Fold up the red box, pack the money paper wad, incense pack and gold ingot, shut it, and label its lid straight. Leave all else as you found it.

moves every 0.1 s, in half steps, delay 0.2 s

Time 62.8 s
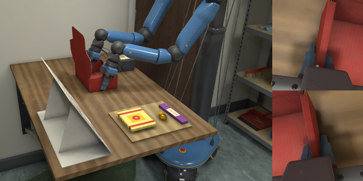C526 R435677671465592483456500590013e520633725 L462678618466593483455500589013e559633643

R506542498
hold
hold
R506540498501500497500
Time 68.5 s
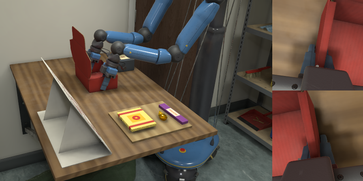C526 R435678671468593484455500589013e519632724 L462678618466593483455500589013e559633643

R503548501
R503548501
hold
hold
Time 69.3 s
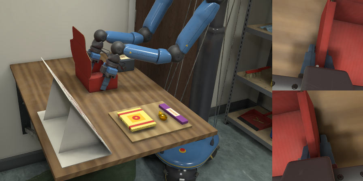C526 R435679671468593484456500590013e519633724 L462678618466593483455500589013e559633643

R500524500498500505490 L500512500
R497504497 L497502499
R497500497 L497500499
R502498493 L500498496
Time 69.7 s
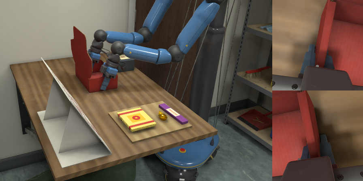C526 R435679671468594484455500590013e519633725 L462678617466593483455500589013e560634643

R523486481498504505500 L516486481500502500500
R547474465499506503500 L535474463501506497500
R561478453499508503500 L549480449501506497500
R569492446499508503500 L555494443501508497500
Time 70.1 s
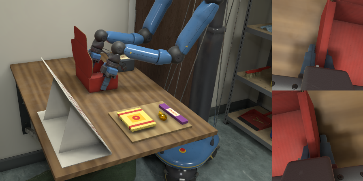C526 R438677668467593484457500590013e522634724 L464676614465592483456500590013e563635642

R573500444499510503500 L556502440503508497500
R573500444499510503500 L556502440501508497500
R571500445497508503500 L555500443501508497500
R569502446496508501500 L555502443501508497500
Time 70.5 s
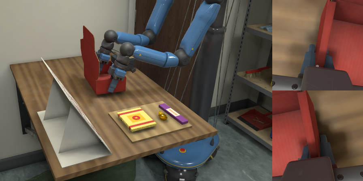C526 R456675655466593488464499593013e529635720 L478674599464592486463500593013e571638639

R566512449498508501500 L552512446500506496500
R558520456499508503500 L544520453500506496500
R533518475 L526520473
R510514492 L511514494
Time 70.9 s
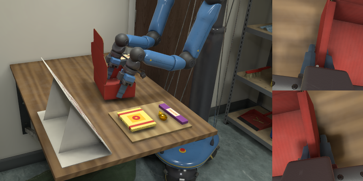C526 R469677645465593489469500595013e534635717 L488676588463592488469500595013e576639636

L501508502
hold
hold
L501504502502498499500
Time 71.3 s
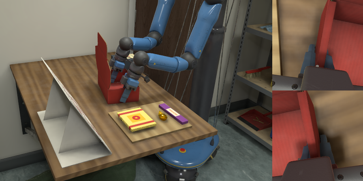C526 R472678643466593489470500596013e535635716 L490678586464592488470501595013e577639636

hold
R500500500500500500500 L500500500500500500500
hold
hold
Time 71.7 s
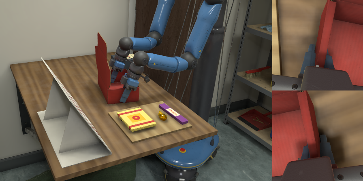C526 R472679643466594489470500595013e535635716 L490678586464593488470500595013e577640636

hold
R500500500500500500519 L500500500500500500519
L500500500
hold
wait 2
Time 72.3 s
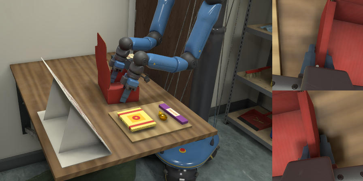C526 R472678643467594489470500595015e534635716 L490678586464593488470500595016e577639636

hold
R500500500501500502500 L500498500
R498468501500500504500 L498464501
R498424501500500504500 L499422503
R500402500 L501402502
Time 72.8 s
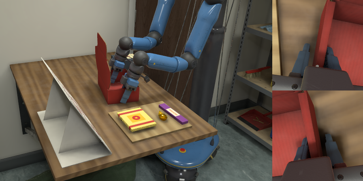C526 R472677643466593489470500595032e535635716 L490677586464593488470500595032e576639635

R504400499 L504404500502498499500
R510412481 L515414484503496497500
R516428458502498499500 L528430461502494495500
R522456434502494495500 L539460440503490492500
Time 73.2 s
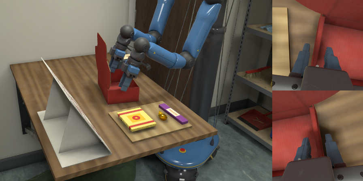C526 R472656643464593489470500595032e532632710 L491656586464593488469500595032e571637631

R528484415503488492500 L549488426505486490500
R531500407505486490500 L553502420506484487500
R531502407505486490500 L554506422506484487468
R530502410503486490500 L554504422504484488500
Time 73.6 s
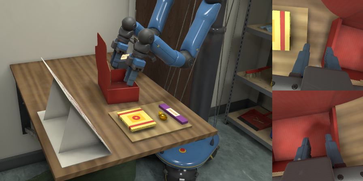C526 R478649627469594489464499593032e530623697 L500649572471595488461499592032e569633623

R530502410503486490468 L553502424503484490500
R531502411503486490500 L537502450502488493500
R529502412503486490500 L514500482
R520502439502490493500
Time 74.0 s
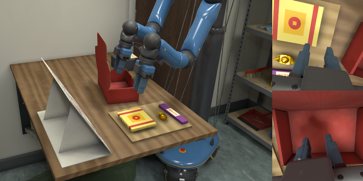C526 R485650604478597490453499588028e528608682 L512650555481598489449500586014e570630615

R508500476
R501500497 L499500503
hold
hold
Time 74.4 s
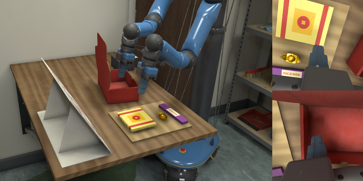C526 R488650596482598490449499586000e528599676 L512650554481598489449500586000e569630615

hold
hold
hold
L501498502
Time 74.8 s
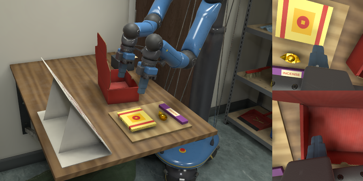C526 R488650596482598490449500586000e528599676 L512650555482598489449500586000e569630615

R501498504 L503496503
R503496503
L503498501
R501500502
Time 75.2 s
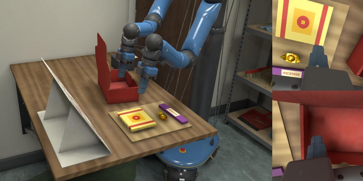C526 R488650596482598489449500586000e528600677 L513650555482598489449500586000e570630615

L500498500
hold
B500502500
B499507499
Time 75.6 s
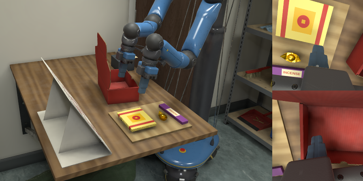C526 R488650596482598490449500586000e528600677 L513649555482598489449500586000e570630615

B498513499
B497520499
B496526498
B495532497
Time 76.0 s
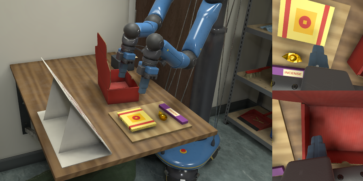C526 R490649593482598489450500586000e531600672 L515649551482598489449501586000e572630610

B494537497
B494541496
B493544496
B493547496
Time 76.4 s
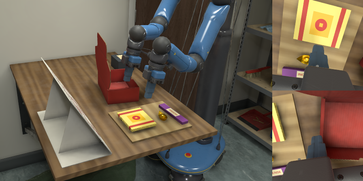C526 R499650580482598490451500587000e539600660 L523649538481598489450500587000e580630597

B492550496
B492551496
B492551496
B493550496
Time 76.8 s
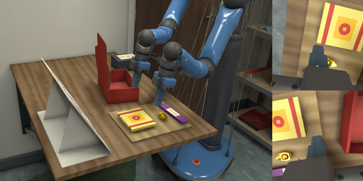C526 R508650565482598490452500587000e551600642 L532649523481598489451500587000e591630579

B493548496
B493546496
B494542496
B494538496
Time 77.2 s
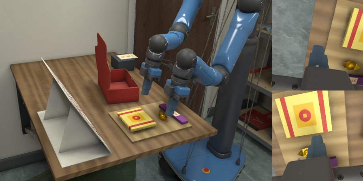C526 R520650545482598490453500588000e562600624 L543650503481598490452500588000e602630561

B495534497
B496529498
B497523498
B497516499
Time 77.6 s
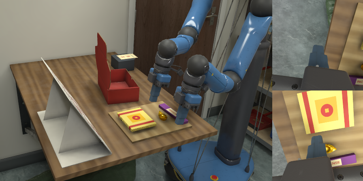C526 R526650534481598491454500589000e570600612 L549649492481598490453500588000e609630548

B498510499
hold
hold
hold
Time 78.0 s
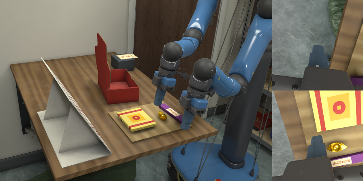C526 R529650529481598491454500589000e573600608 L552650486481598490454500589000e611630543

hold
hold
R497500503 L497500503
R475502524 L475504524
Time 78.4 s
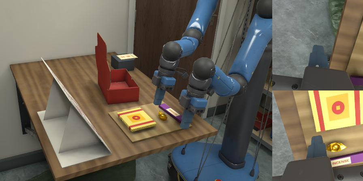C526 R529650530481598490454500589000e572600608 L551649487481598490454500589000e611630544

R449506547 L449508547
R437510558 L438508558
R435510559500498500500 L437508558
R438512556 L440512557500498500500
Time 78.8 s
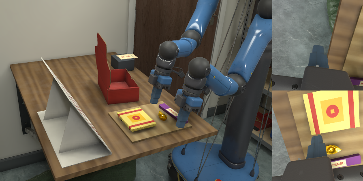C526 R520651538481598490454500589000e569605613 L542651495481598490454500589000e608630547

R441516552 L442516556
R444526551 L444526551
R446534548 L446534548
R448544548500498500500 L449542547502500499500
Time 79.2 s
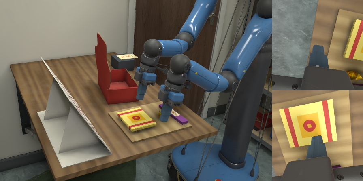C526 R506655550481598490453500588000e563609620 L529655507482598490453501588000e602629552

R454548543 L456546542
R473530525 L473530525
L493508509
R502498499
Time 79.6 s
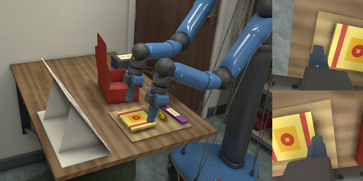C526 R497664558482598490452500588000e559611625 L519664516482598490453500588000e599628556

hold
hold
hold
R498534501500502500500 L494534502
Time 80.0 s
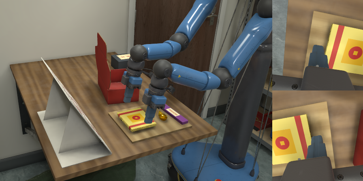C526 R497664558482598490452500588000e559611625 L520664516482598490453500588000e599628556

R500562500 L489562506498502501500
R503552497500502500500 L492552507
R503526492 L495526508
R505508492 L497510508
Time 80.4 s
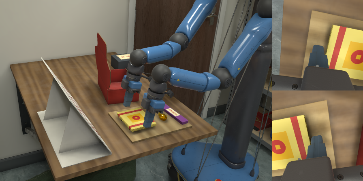C526 R497672558482598491453500588000e559610625 L518672517482598490453500588000e600629557

R505500492 L497502510
R505498492 L495498510
R505498492 L495498508
R502492495 L497492503
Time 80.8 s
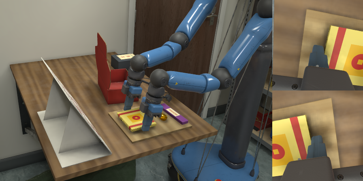C526 R498674556481598490454500589000e559609623 L517674519482598490453501588000e600629558

R502482495 L498480505
R503456497 L498456505
R504434499 L498434507
R501418508 L495418515503502501500
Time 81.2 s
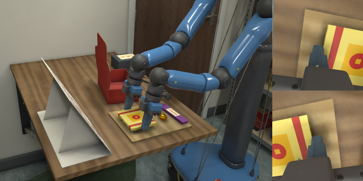C526 R498670556481598491454499589000e559609623 L517670519482598489453501588000e599629558

R496416523497502499500 L488416530
R486442554497504499500 L476442560503504501500
R477474581499504498500 L467474587502506499500
R476494595499504498500 L463492600500506500500
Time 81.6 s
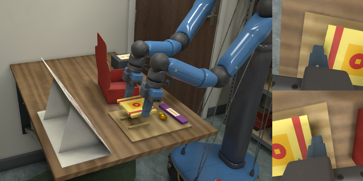C526 R496655560481598491455500589000e559612627 L515655523481598490454501589000e595626559

R475498597499506498500 L462496602501508502500
R475500597500506500500 L462498602503508501500
R476500595500506500500 L463498600503506501500
R475500593499506498500 L463500600503506501500
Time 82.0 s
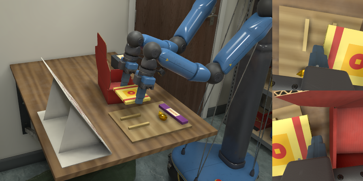C526 R490653582481598492459500591000e558621639 L508654544481598490458501591000e590625568

R474500595499504498500 L464500602503508501500
R474500595500504500500 L462498602503508501500
R474500595500506500500 L462498602503508501500
R474500595497506499500 L462498602501508502500
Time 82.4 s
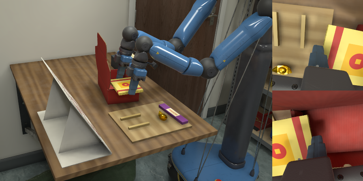C526 R484654603480598492463500593000e558626650 L500654564481598491462501593000e586622576

R474500595497506499500 L464498603501506502500
R476500595500506500500 L464498602503506501500
R478498588500506500500 L465498594503506501500
R486500554 L478498562503506501500
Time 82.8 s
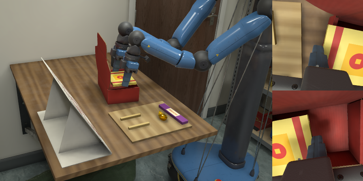C526 R477654628480598493468500595000e557628659 L491654588481598492467501594000e579616586

hold
R503498497 L500498506
L501498504503500501500
hold
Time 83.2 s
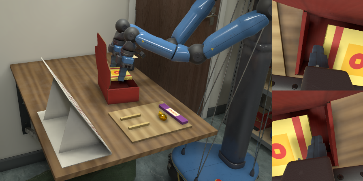C526 R475654635480598494470500595000e556629663 L488654595480598493469501595000e577613589

hold
R501526497 L498526507
R503554497 L500554504
R506564493 L503564503
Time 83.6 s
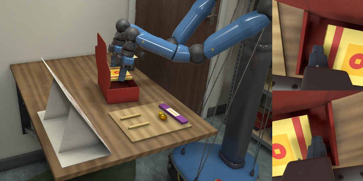C526 R475655635480598494470500595000e557629663 L488655595480598493469501595000e577613589

R506564493 L503562503
R507564495 L501564504
R505560496 L502560506
R505548496 L500546506
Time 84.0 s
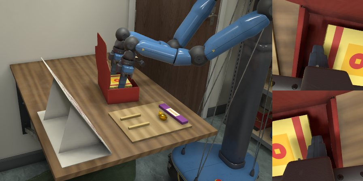C526 R476669635480598494470500595000e561632664 L488669595481598493469501595000e579615589

R503532497 L500530506
R502516495 L500516504
R503508497 L500508504
R500504506 L503502497
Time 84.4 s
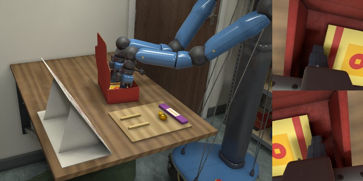C526 R476678635480598494470500595000e563633664 L489678595481598493469501595000e579615589

R497502514 L505500490
R498500511 L504500488
hold
hold
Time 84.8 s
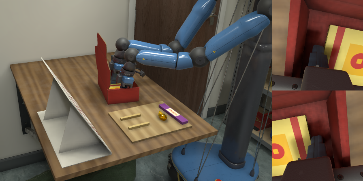C526 R475679637480598493469500595000e562633665 L489679594480598493469500595000e580616588

hold
R500494500 L500494500
R500482500e500482500 L500482500e502484499
R500466500e500464500 L500466500e502466499
R500454500e500456500 L501454502e502458499
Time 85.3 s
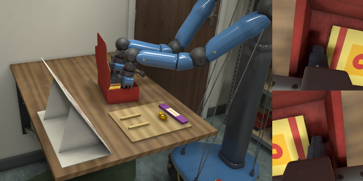C526 R475678637480598493469500595000e562632665 L489678593480598493469500595000e580615587

R503448501e497458499 L503450501e502460499
R502452499e499460498 L502452499e502462499
R500462500e500460500 L500462500e500462500
R500476500e502462499 L500476500e500460500
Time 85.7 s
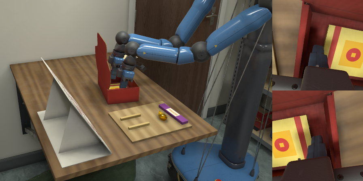C526 R476667637480598493469500595000e562622665 L489667593480598493469500595000e580606587

R500490500 L500490500
hold
hold
hold
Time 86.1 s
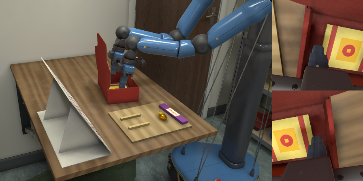C526 R476664637480598493469500595000e562618665 L489664593480598493469500595000e580601587

hold
R506454500 L507452502
R516414496 L519410499
R536420476 L552422491
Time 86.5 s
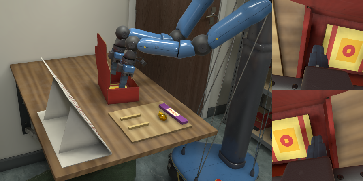C526 R476660637480598493469500595000e562618665 L490660593480598493469500595000e581602587

R558448455502498499500 L587456480
R571476439504482499500 L602486470
R574494431506462498540 L604504465
R576502429505450496540 L601514455
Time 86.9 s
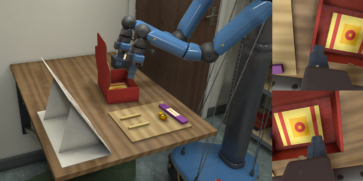C526 R489648626481598493460499592000e567619662 L508649589479598494469500595000e594613585

R576504429505446496540 L593516446
R574506431507444497540 L586516433500498496500
R574504431507444497540 L581518426
R576502429507444495540 L580518423500498496500
